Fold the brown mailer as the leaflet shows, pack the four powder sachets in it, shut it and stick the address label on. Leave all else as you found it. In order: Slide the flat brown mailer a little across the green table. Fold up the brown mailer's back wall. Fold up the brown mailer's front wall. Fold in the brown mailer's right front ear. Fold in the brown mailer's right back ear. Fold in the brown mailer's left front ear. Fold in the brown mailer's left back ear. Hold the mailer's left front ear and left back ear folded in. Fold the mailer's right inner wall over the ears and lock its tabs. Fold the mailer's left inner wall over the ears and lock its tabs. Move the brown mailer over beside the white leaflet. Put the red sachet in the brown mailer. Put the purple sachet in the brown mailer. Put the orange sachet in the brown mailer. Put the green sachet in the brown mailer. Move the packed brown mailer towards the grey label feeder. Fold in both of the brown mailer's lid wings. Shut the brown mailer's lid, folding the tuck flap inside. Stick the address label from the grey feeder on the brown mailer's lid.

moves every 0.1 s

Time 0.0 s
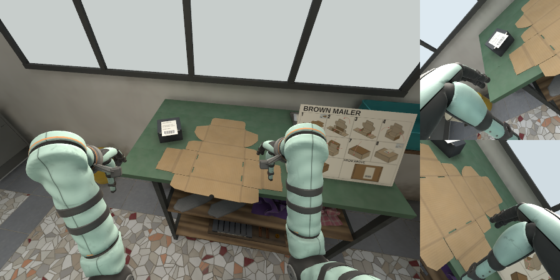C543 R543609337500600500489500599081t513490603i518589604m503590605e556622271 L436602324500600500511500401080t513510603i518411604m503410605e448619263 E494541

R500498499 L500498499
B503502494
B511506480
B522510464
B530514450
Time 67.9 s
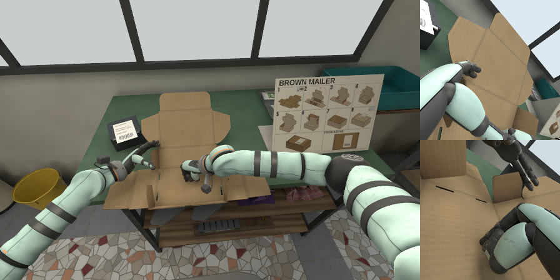C546 R481640334480598496418486556000t518537568i514541605m505536563e578585303 L459616342599503515515474405080t513531589i518390590m504389591e392608246 E494541

Ri498514502 L501502489
Ri498514502 L501497487
Ri498514502 L501495486500500500500
Ri498514502 L501495485501500500500m499500500
Ri498514502 L501498484504500500500
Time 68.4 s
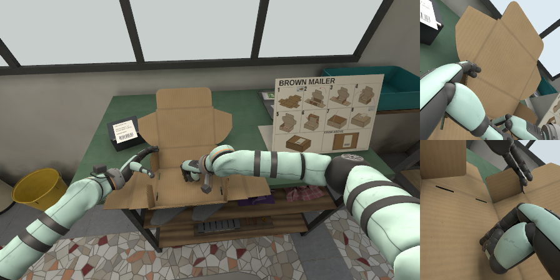C546 R481640334480598496418486556000t518537568i514541605m505536563e578585303 L459615335599504515516475405080t513531589i518390590m504389591e389607240 E494541

L501501484507500501500m499500500
L502503484507500501500
Ri498514502 L502505484508500501500m498501500
Ri498514502 L502506484508500501500
Ri498514502 L502507484508500501500
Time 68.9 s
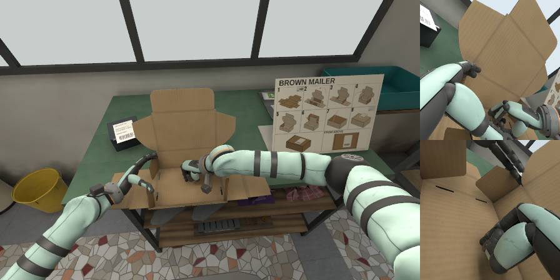C546 R481640334480598496418486556000t518537568i514542605m505536563e578585303 L460618326599504516516489402080t513531589i518390590m504389590e395614228 E494541

Ri498514502 L501509484509500501500
Ri498514502 L501510486508500501500m499500501
Ri498514502 L501506491505500500500
Ri498514502 L500502497
Ri498514502
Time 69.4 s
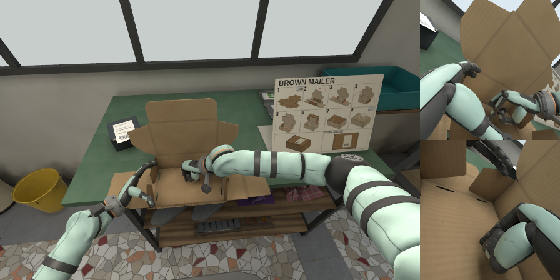C546 R481640334480598496418486556000t518537568i514542605m505536563e578585304 L461621321599504516516501401080t513531589i518390590m504389591e405620220 E494541

Ri498514502
Ri498514502 Lt500498502i500502502m499504503
Ri498514502 L500501501501500500500t500492506i500507506m499509506
Ri498514502 L500503503503500501500t500488509i500511509m500513509
Ri498514502 L499503504503500501500i500511509m500513509
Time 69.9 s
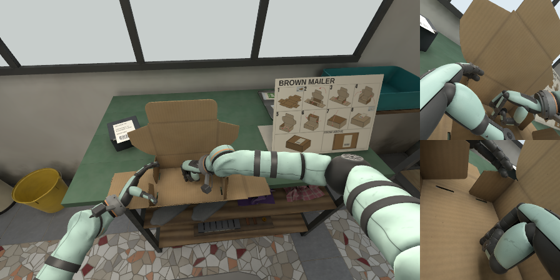C546 R481640334480598496418486556000t518537568i514542605m505536563e578585304 L461622322599504516516504401080t517524596i518398596m504398598e406621220 E494541

Ri498514502 L499503504502500500500t497493505i500512508m499512508
Ri498514502 L499502505502500500500t496496502i500514507m499512506
Ri498514502 L499502505503500500500t495496502i500515505m499513504
L499503504503500500500t494495503i500513503m499513502
Ri498513502 L499503504503500500500t493493503
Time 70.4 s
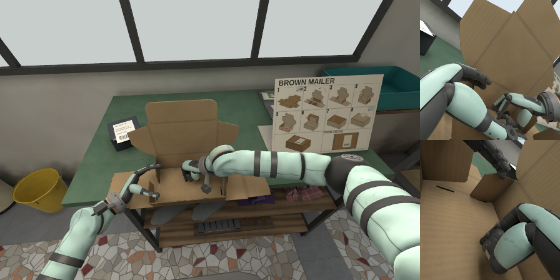C546 R481640334480598496418486556000t518537568i514542605m505536563e577585304 L460623324599504516516508402080t520516601i518417605m504415605e409622222 E494541

Ri498513502 L499502505t493493503
Ri498513502 L499502505502501500500t494491502m499502500
Ri498513502 L499503505t495492502i500504501m499501500
Ri498513502 L498503505501501499500t496480503i499515501m499507500
Ri498513502 L498503506501502499500t497462501i499525499m499513499
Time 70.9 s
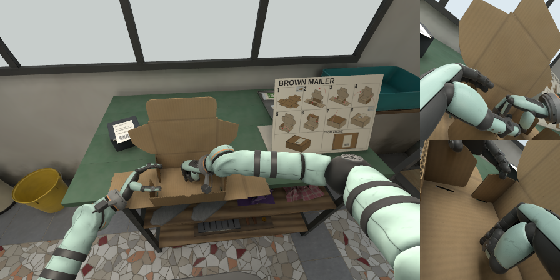C546 R481640334480598496418486556000t518537568i514542605m505536563e577585304 L460623326599504515514511402057t517497606i517429606m506424605e410623225 E494541

Ri498513502 L499503506t497469500i500518499m498510499
L500503504500501500500t498483497i500504500m498502500
L500503503500501500500t498504499i500491501m498494501
Ri498512502 L500503502t497514500i500487501m498492501
L500503502499501499500t497518501i500489500m498492500
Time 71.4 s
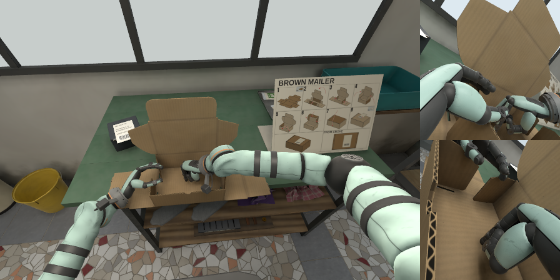C546 R481640334480598496418486556000t518537568i514542605m505536563e577585304 L460623327599504513512513402037t517479606i517432607m506428606e411623227 E494541

L501504502t496516500i500492500m497494500
L501504501498500500500t496514500i500494500m497495500
L501504501t495511499i500495499m497496500
L501504501498500499500t495510499m497496500
Li500497499
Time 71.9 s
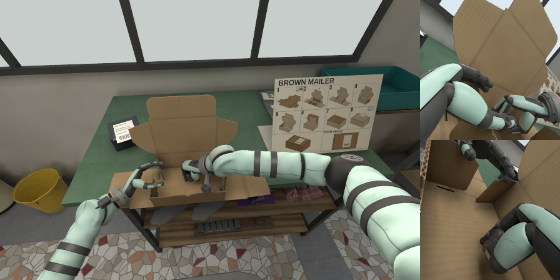C546 R481640334480598496418486556000t518537568i514543605m505536563e577585304 L461623328599505512511512401055t518492606i517424606m507424606e410623228 E494541

Lt495507499
Ri498511501
Lt494505499i500499500
R499504501 Lt494505499i500499500
R499493501i499511501
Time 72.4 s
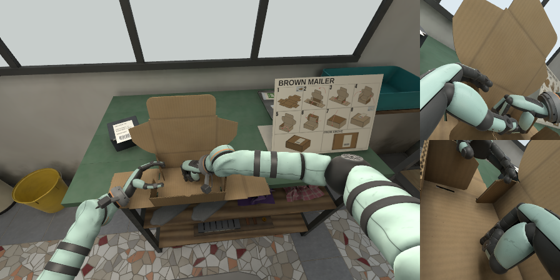C546 R481640334480598496418486556000t518537568i514544606m505536563e577585304 L462623327599505512511511401061t519496605i518422605m507423606e410623228 E494541

R499479501i499511501
R499463501i500499500 Li500499500m497497500
R501455499501500500500i501493498
R512458495503499499500i501492498
R523463490505497498500
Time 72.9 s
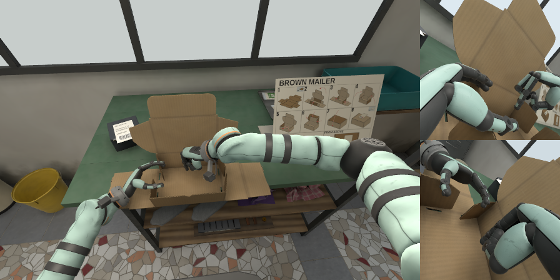C546 R485620333482598499417485554000t518537568i514542605m505536563e583575306 L462623327599504512511511401062t519497605i518421606m507422606e411623228 E494541

R532468487507496497500
R537472485509495497500
R541482488510495496500
R545493492511494494500
R547498494512493493500
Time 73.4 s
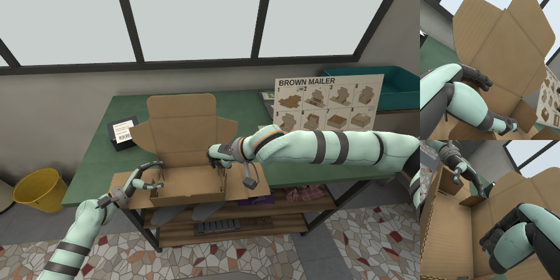C546 R507610327488598518411482543000t518537568i514540605m505536563e602564298 L462623327599505512511511401062t519497605i518421606m507422606e410623228 E494541

R548500494512494493500
R548500494512494493500
R549500494512493493500
R548500495512493493500
R546500495512494493500
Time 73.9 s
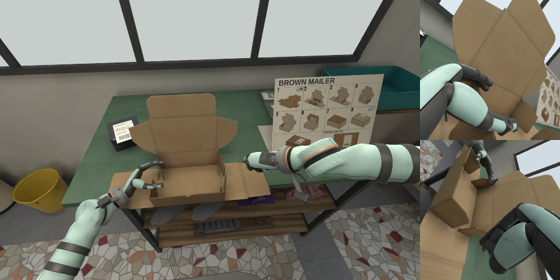C546 R534610325496592540405484527000t518537568i514540605m505536563e621553279 L462623327599505512511511401062t519497605i518421606m507422606e410623228 E494541

R529500496508496495500
R509500499
R500500501
hold
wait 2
Rt499500501i500503501
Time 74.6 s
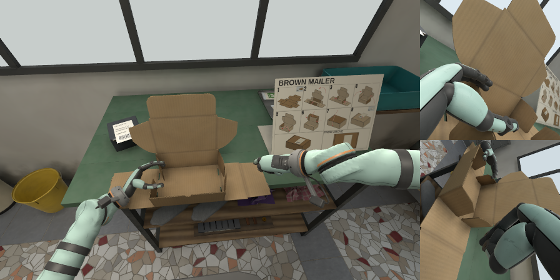C546 R539610324498590544404486524000t518537568i514540605m505536563e625549273 L462623327599505512511511401063t519497605i518421606m507422606e410623228 E494541

Rt498497516i498520503m499503509
Rt496481532i499544500m498520528
Rt497455532i502558490m498553533
Rt496437508i504552483m499564520
Rt498449492i503533483m500556500
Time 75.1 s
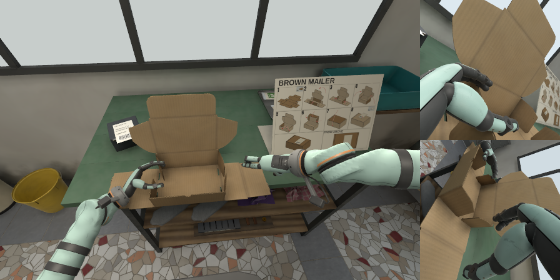C546 R539610324498590544404486524076t514498604i515594602m503580599e625549273 L462623327599505512511511401063t519497605i518421606m507422606e410623228 E494541

Rt499471486i503516488
Rt500489491
Rt500496496m500504498
hold
R504502498502500499500
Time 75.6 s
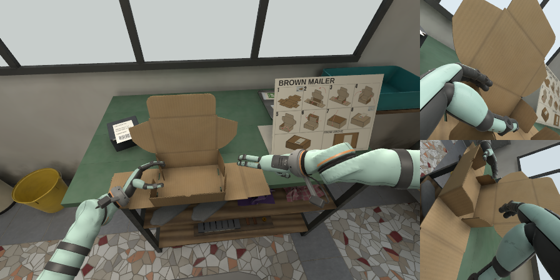C546 R539610324498590544404486524081t513469589i518610590m503610591e625549273 L462623327599505512511511401063t519497605i518421606m507422606e410623228 E494541

R515510494509499496500 L498505499
R524516491514499493500 L499506499
R528517490516499492500 L499506499
R528518490516498491500
R528518490516498491500e507505475
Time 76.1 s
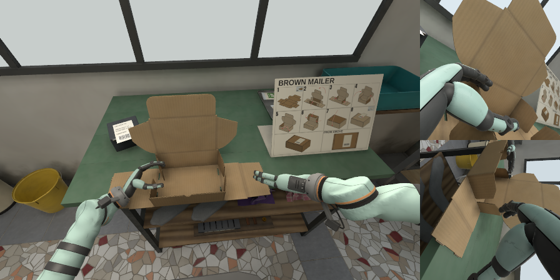C546 R554619320508574567402493519081t513469589i518610590m503611591e630552260 L461623327599505512511511401063t520497605i518421606m508422606e410623228 E494541

R527518491516499492500e507505476
R525518491517499492500
R520517493517497493500
R510515497517495496500
R502514500517495498500
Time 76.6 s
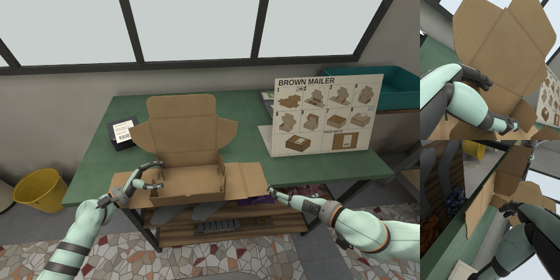C546 R564628317510549587401498512081t513469589i518610590m503611591e633560248 L461623327599505512511511401063t520497605i518421606m508422606e410623228 E494541

R500514501517495498500
R500514502518494498500
R499514502518494499500
R499514501517494499500
R499514501517494498500
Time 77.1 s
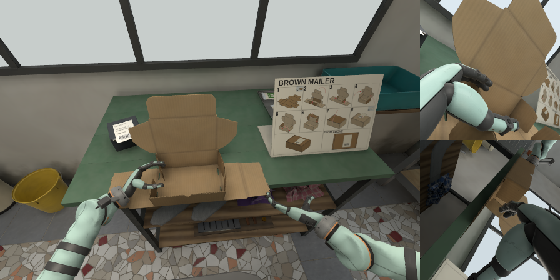C546 R565636318501517598400498501081t513469589i518610590m503611591e630577240 L461623327599505512511511401063t520497605i518421606m508422606e410623228 E494541

R499515503516494498500
R499519504512495499500
R498522505508496499500
R497524509504498499500
R497521515
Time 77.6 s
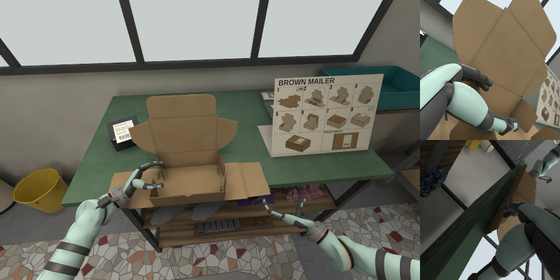C546 R564647321493500600400500493081t513469589i518610590m503611591e625589244 L461623327599505512511511401063t520497605i518421606m508422606e410623228 E494541

R497511521
R497501520
R498493511
R499486503
R499479500
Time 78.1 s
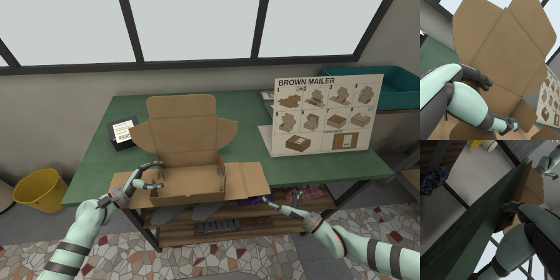C546 R564646327494500600400500494081t513469589i518610590m503611591e623591248 L461623327599505512511511401063t520497605i518421606m508422606e410623228 E494541

R497473501500501500500
R494468503500502500500
R490466504
R485465506500501500500
R481466508
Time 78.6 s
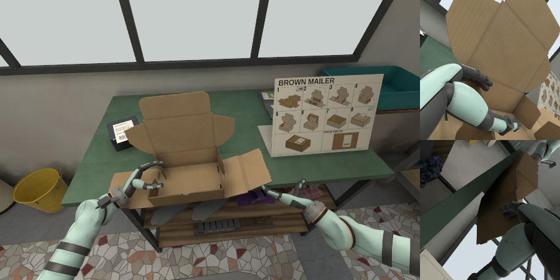C546 R559628329496501600400501496081t513469589i518610590m504611591e627583246 L461623327599505512511511401063t520497605i518421606m508422606e410623228 E494541

R477467509m499500500
R476471508499500501500
R480479505495500500500
R482484502492500500500
R482485501491499500500
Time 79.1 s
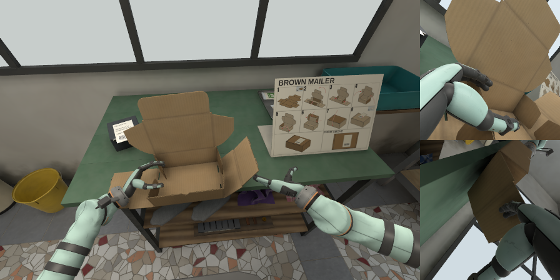C546 R548616332496509599400500496081t513469589i518610590m504610591e627584247 L461623327599505512511511401063t520497605i518421606m508422606e410623228 E494541

R482487502490499500500
R481490501489499500500m498501500
R480491501488500499500
R480491501488500499500m499501499
R480492500488499500500
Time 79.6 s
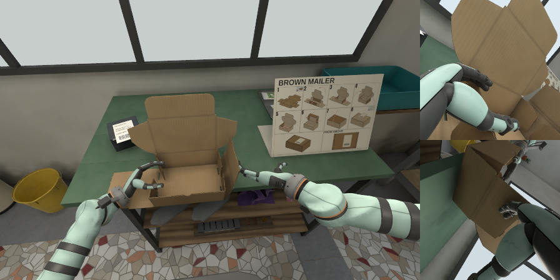C546 R538611332495529595400500495081t513469589i518610590m503610591e627574262 L462623327599505512511511401063t520497605i518421606m508422606e410623228 E494541

R480494500487499500500
R480496500487499499500
R480497500487499499500
R483498500489499499500
R490499500
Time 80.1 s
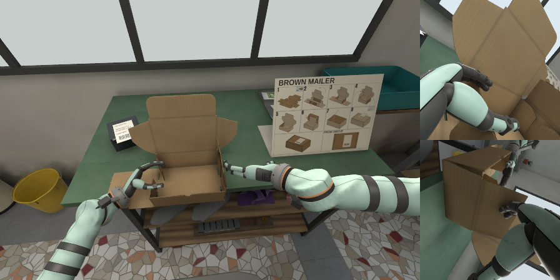C546 R529610331494548587400500493081t513469589i518610590m503611590e622568275 L462623327599505512511511401063t520497605i518421606m508422606e410623228 E494541

R496499500498500500500m501500500
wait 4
R498499501i500501499
hold
hold
R491500501493500499500
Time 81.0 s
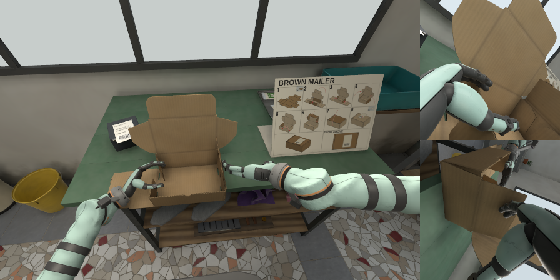C546 R528611331494551586400500494081t513469589i518610590m504611591e621567276 L461623327599505512511511401063t520497605i518421606m508422606e410623228 E494541

R483500500487500499500
R480500500484500499500
R481501500484500499500i500502498
R484503500483500499500
R488505500483500498500
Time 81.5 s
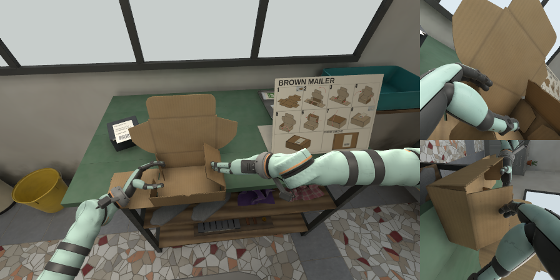C546 R520613330495574567400500493081t513469589i517608590m504611591e614561288 L462623327599505512511511401063t520497605i518421606m508422606e410623228 E494541

R490506501483500498500i501504497
R490507501483500499500
R491508502483500499500
R492508503483500498500i502502499
R492508503482500498500
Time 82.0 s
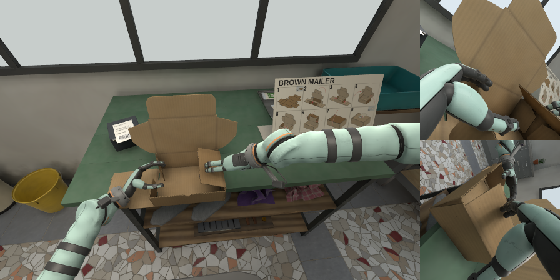C546 R516618330497591541400500493081t513469589i518612588m504611591e607553297 L462623327599505512511511401063t520497605i518421606m508422606e410623228 E494541

R494509503482500498500e482484515
R495509503483500498500i501499501e483489513
R496510503483501498500i501498502e486498510
R497510504483501498500i500498502e486506509
R498511504484500499500e487511508
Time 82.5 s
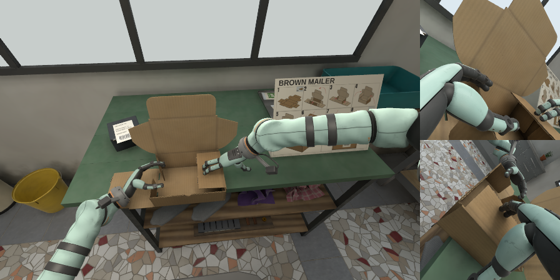C546 R514624331499600509400500494081t513469589i519611589m504611590e598550303 L462623327599505512511511401062t520497605i518421606m508422606e410623228 E494541

R499514504488500499500i499498501m499499501
R501517504493500499500
R504518504i498499501
R506516503499501499500i498499501m499498502
R504508502
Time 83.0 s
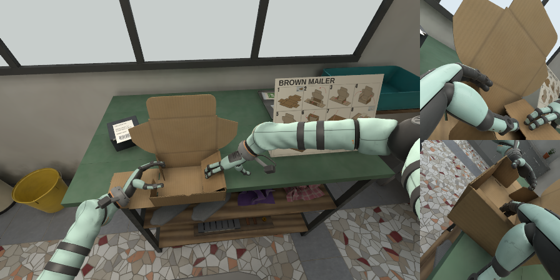C546 R516633332500600499400500493081t513469589i518611589m504612590e596558304 L462623327599505512511511401062t520497605i518421606m508423606e410623228 E494541

R501502501m499498502
hold
hold
R497500501t500503503i500499501
R496501501t500505504m500499500
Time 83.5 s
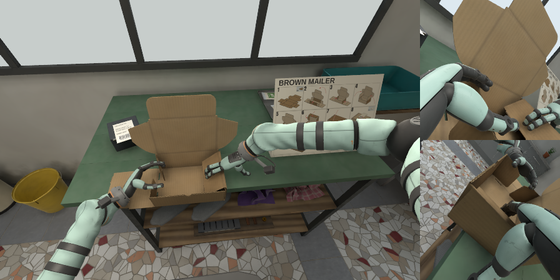C546 R516633332500600500400500494081t513470590i517610590m504611591e596558304 L462623327599505511511511401062t520497605i518421606m508423606e410623228 E494541

R495502501500499500500t500504504i501500500m500499500
R495502501t500503503
R495501501
R496501500t500501501
R496502500500499499500t500501501
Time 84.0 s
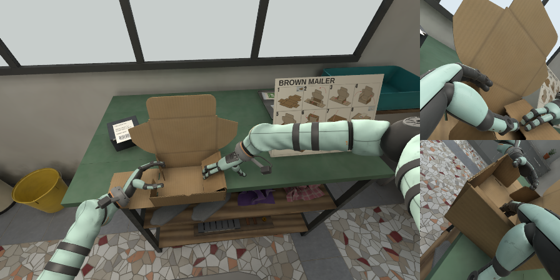C546 R514634333499600500400499493081t513474594i518610590m504611591e594560305 L462623327599505511511511401062t520497605i518421606m508423606e410623228 E494541

R495502501
R495501501
R495501501t500500499i500497502m500498501
R496501501t500501500i500496503
R496501501500499500500
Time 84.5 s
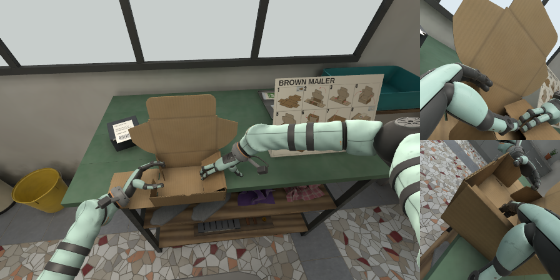C546 R512635333500600500400500492081t513475594i518609591m504610591e592561306 L462623327599505511511511401062t520497605i518421606m508423606e410623228 E494541

R495501501
R495502500t500501500m500499501
R496502500i499498501m500499501
R496501501t500501501m500499501
Rt500502502i500497502m500499501
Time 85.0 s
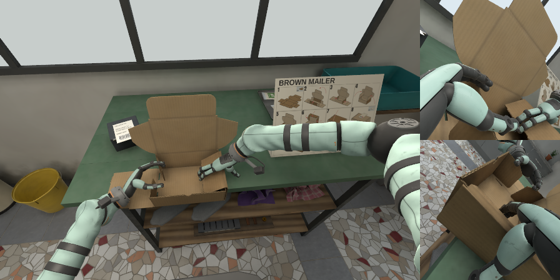C546 R510636333500600500400500491081t513476595i518607592m504608592e590562306 L462623327599505511511511401062t520497605i518421606m508423606e410623228 E494541

R499500500t500503502i500497502m500498501
R500500500500499500500t500504502i500496502m500498501
R500500500t500505502i500495502m500497501
Rt500505502i500495503m500498501
R500500500t500504502m500498501
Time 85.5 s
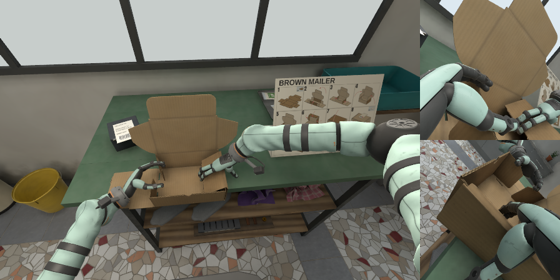C546 R510636333500600500400500490081t513482598i518604594m504605594e590562306 L462623327599505511511511401062t520497605i518421606m508423606e411623228 E494541

R500500500t500504502i500495503
R500500500t500504502i500495503m500498501
R500500500t500505503i500493504m500497502
R500500500t500506502i500493504m500496502
R500500500t500507502i500492504m500496502
